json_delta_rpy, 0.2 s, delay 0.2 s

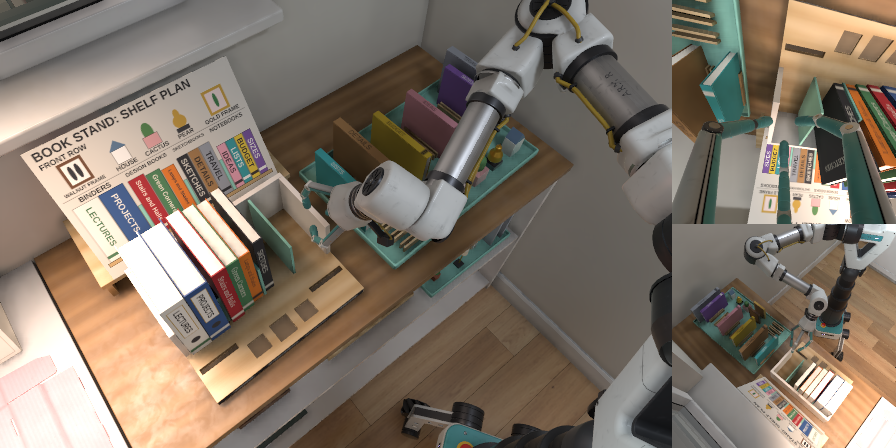R 561 -264 187, 52 -24 -82, 69 68 23, 39, tips 0 -26 200, 22 13 199, -22 13 199. Base. Camera 350 214 1007, 18 -49 -85, -94 -34 0

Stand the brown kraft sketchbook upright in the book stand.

{"arm": {"position": {"x": 9.0, "y": -47.7, "z": 1.5}, "rotation": {"roll": 1.0, "pitch": 4.8, "yaw": 3.3}, "grip": 0.23}}
